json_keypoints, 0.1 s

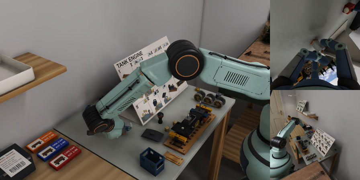R 546 34 25, -9 -67 -74, -9 -73 68, 37, tips 0 28 104, 23 13 147, -23 13 146. Base. Camera 244 832 744, 24 -82 -52, -96 -26 -3
{"arm": {"points": [556.9, 114.0, 113.3, 548.4, 54.5, 5.5, 543.1, 12.6, 44.4], "thumb": [0.0, 27.8, 104.3], "index": [22.7, 12.9, 146.7], "middle": [-22.9, 12.8, 146.3]}, "base": [0.0, 0.0, 0.000]}

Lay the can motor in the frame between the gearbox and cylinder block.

{"arm": {"points": [556.6, 114.3, 113.4, 548.5, 55.4, 5.3, 543.1, 13.1, 44.0], "thumb": [0.0, 28.4, 103.9], "index": [23.0, 12.9, 147.0], "middle": [-22.9, 12.9, 146.3]}, "base": [0.2, -0.1, 0.000]}
